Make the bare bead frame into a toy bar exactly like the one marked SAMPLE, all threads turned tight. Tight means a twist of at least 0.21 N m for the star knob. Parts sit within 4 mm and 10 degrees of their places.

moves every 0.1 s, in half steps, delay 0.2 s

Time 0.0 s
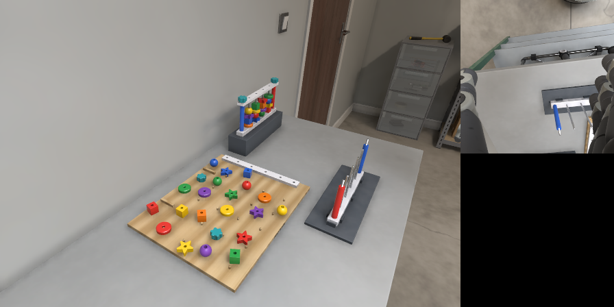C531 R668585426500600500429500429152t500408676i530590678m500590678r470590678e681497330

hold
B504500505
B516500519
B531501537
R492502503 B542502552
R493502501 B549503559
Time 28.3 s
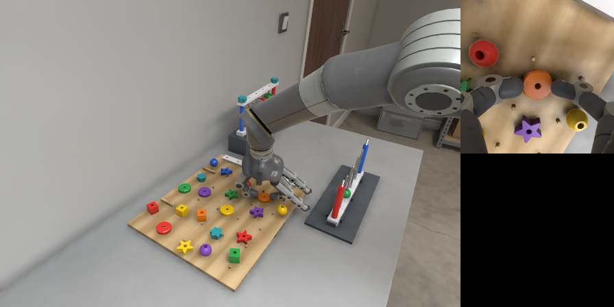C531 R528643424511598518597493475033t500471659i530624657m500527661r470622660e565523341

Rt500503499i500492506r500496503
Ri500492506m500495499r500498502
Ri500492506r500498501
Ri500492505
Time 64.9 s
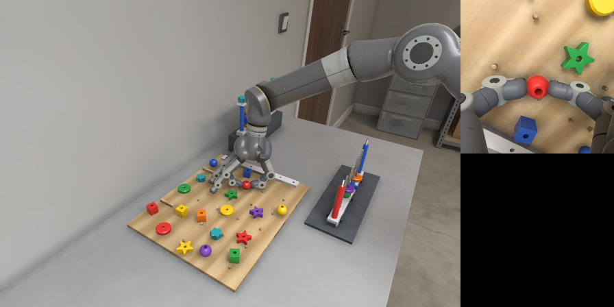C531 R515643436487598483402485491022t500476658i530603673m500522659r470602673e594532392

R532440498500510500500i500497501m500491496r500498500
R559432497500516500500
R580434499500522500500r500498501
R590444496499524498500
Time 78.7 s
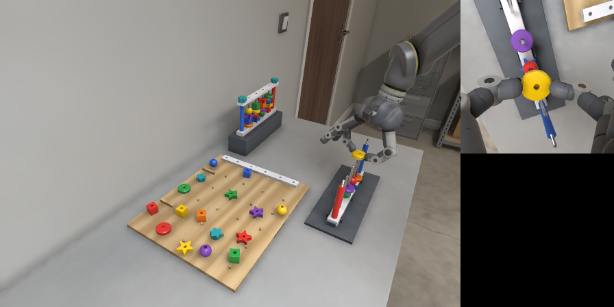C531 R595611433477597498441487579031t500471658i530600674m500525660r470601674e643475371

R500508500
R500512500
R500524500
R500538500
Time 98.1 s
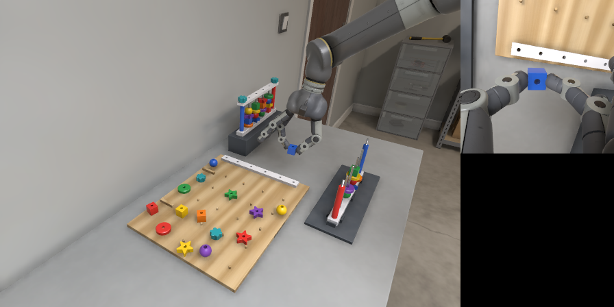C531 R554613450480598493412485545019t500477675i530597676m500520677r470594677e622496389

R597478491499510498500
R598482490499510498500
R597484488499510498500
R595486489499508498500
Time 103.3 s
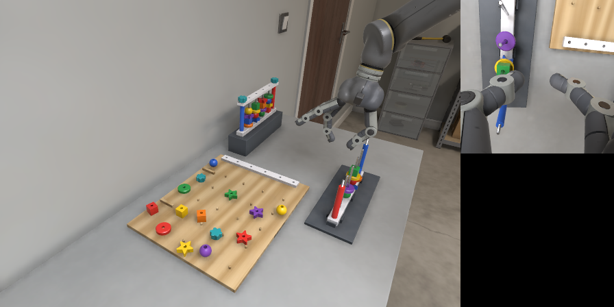C531 R579600436481598494414486549033t500471675i530624657m500527678r470624657e639477373

R403512466500482500500
R403514466500480503500
R403516466500480503500e459530519
R403516466501480502500
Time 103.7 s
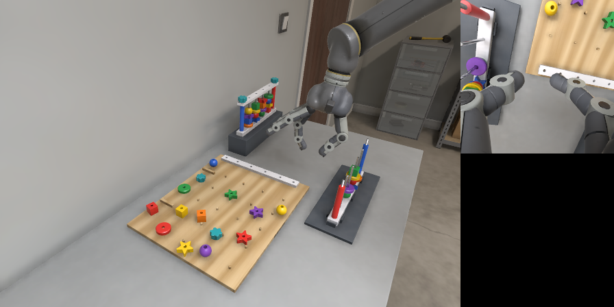C531 R558603429483598491408487536033t500471675i530624657m500527678r470624657e629481375

R404518468501480502500
R403522466500482500500
R404524468500482500500
R404524468501480502500
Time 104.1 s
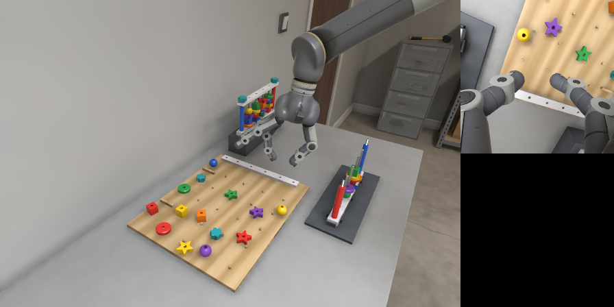C531 R536607421484598488403487521033t500471675i530624657m500527678r470624657e618488379

R406526467501480502500
R406528467501482502500
R407532468501484502500
R407534468500484503500
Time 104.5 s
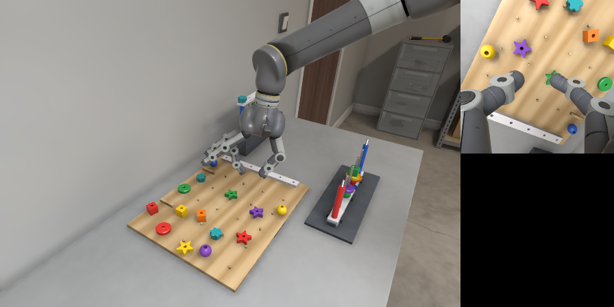C531 R515612414486598486401487506033t500471675i530624657m500527678r470624657e604500380

R410538469500484503500
R414544471501484502500
R420548471501486502500
R441546480501492502500
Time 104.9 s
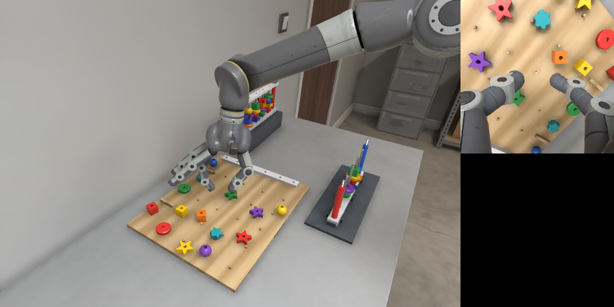C531 R495620407488598484401487494033t500471675i530624657m500527678r470624657e589516379

R466540489
R485522497
hold
hold
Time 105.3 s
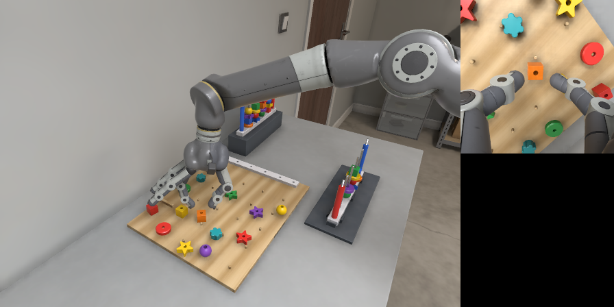C531 R483630402489598483402487488033t500471675i530624657m500527678r470624657e578533375

hold
hold
R500500500500498500500
hold
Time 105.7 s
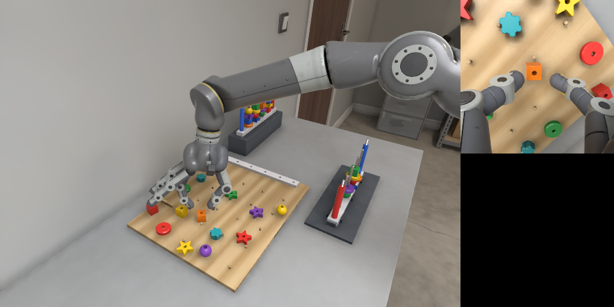C531 R483630403488598484402486489033t500471675i530624657m500527678r470624657e577533375

hold
R500510500
R501520502
R500528500
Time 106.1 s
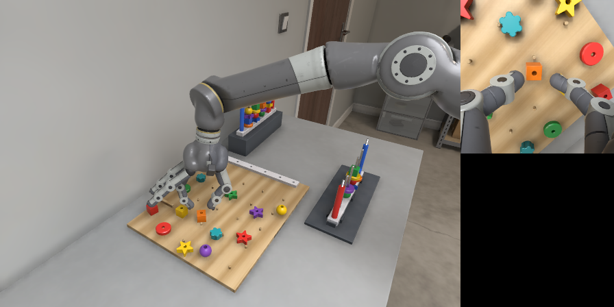C531 R483630403488598484402486488033t500471675i530624657m500527678r470624657e577534375

R500528500
R500524500
R500518500t500503501m500495500
R502512499t500510501m500494500
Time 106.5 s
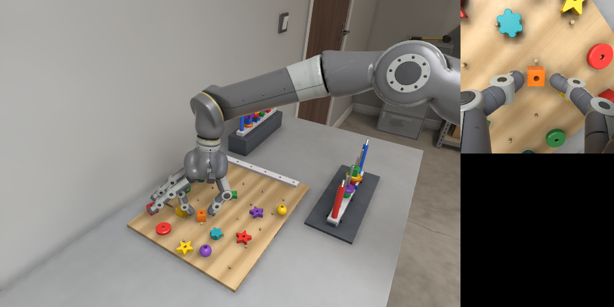C531 R483636403489598483402486488033t500471675i530624657m500527678r470624657e577537375

R502506499t500510500m500494500
Rt500506500m500494500
Rt500502499m500496499
Rt500504498i500497503m500490496r500496503
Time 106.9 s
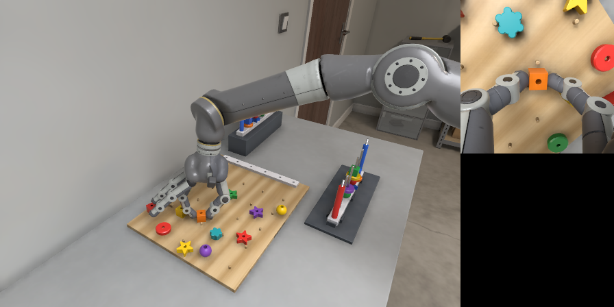C531 R483638403488598484402486488021t500478676i530624657m500523679r470624657e576538375

Rt500508496i500494505m500486494r500493506
Rt500510496i500493506m500485494r500492506
Rt500511496i500492506m500486495r500492506
Ri500492506r500492506
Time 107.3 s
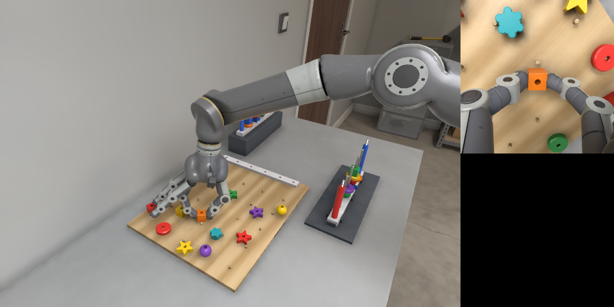C531 R483638403488598484402486488019t500478676i530620660m500520678r470620661e576538375

Rt500510497i500492506r500492505
Ri500492505r500492505
Ri500492505r500492505
Ri500492505r500492505
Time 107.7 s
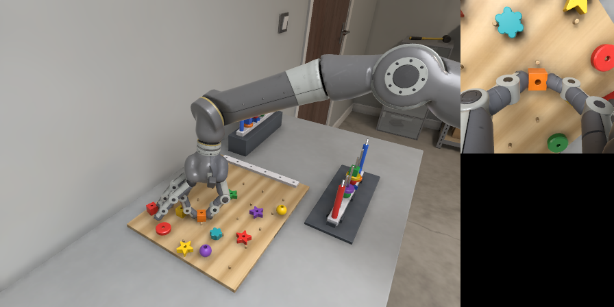C531 R483638403488598484402486488019t500478676i530611667m500520678r470609668e576538375

R500496500i500492505r500492504
R500490500i500492504r500491504
R504474502
R512458503i500496502r500496502
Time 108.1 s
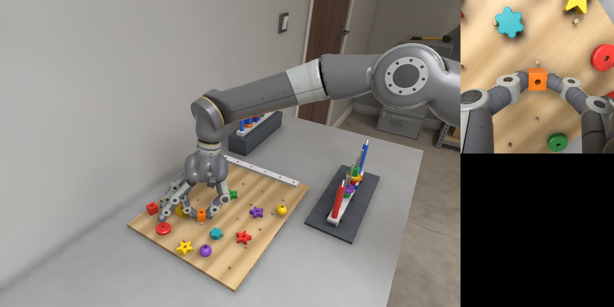C531 R483638403488598484402486488019t500478676i530601674m500520678r470600674e576538375

R539442508500506500500i500497501
R567438511500512500500
R585442515500518500500
R593452516497520500500
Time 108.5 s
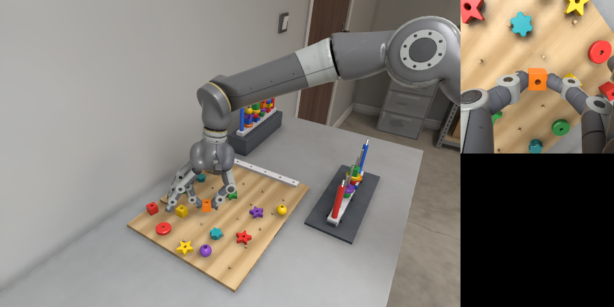C531 R487630403488598484402486490019t500478676i530596676m500520678r470595676e580528376

R596460516499520498500
R600464518499522498500
R602468517499522498500e574432501
R600472518499522498500
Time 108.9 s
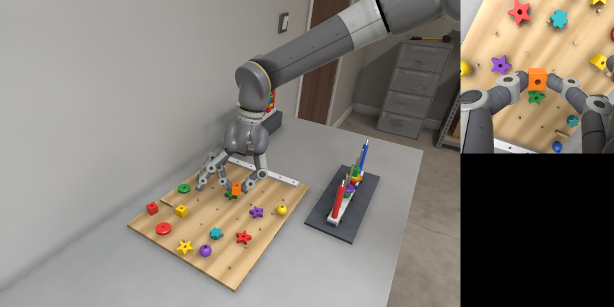C531 R510618408485598486401485506019t500478676i530594676m500520678r470594676e596505378

R602476520499524498500
R602476517499524498500
R602478517499522498500
R602480520499522498500
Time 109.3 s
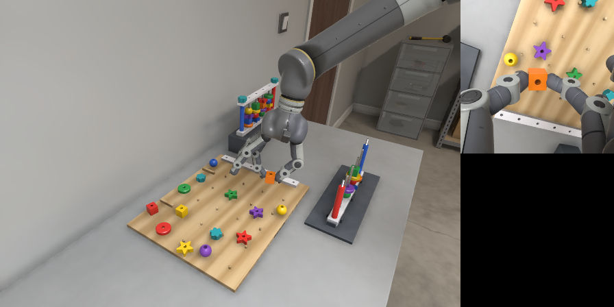C531 R532612412482598489404485524019t500478676i530594676m500520678r470594676e613490377

R602482520499524498500
R603482519499522498500
R602484517499520498500
R602486517499520498500
